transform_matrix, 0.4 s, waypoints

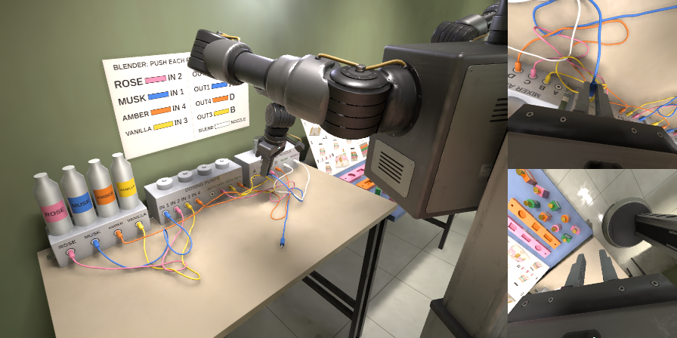R 374 -169 248, 0 0 -100, -100 -2 0, 26. L 469 320 132, 17 18 -97, -72 70 0, 11. Camera -393 519 590, 88 -16 -45, -19 -98 -2
right matrix: 0.024 -1.000 -0.002 0.374 -1.000 -0.024 0.000 -0.169 0.000 0.002 -1.000 0.248; gripper: 0.026
left matrix: -0.674 -0.719 0.170 0.469 -0.696 0.695 0.182 0.320 -0.249 0.004 -0.969 0.132; gripper: 0.011

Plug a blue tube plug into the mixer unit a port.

right matrix: 0.021 -1.000 -0.002 0.374 -1.000 -0.021 0.000 -0.169 0.000 0.002 -1.000 0.249
left matrix: -0.851 -0.475 0.225 0.558 -0.460 0.880 0.120 0.303 -0.255 -0.001 -0.967 0.102; gripper: 0.000
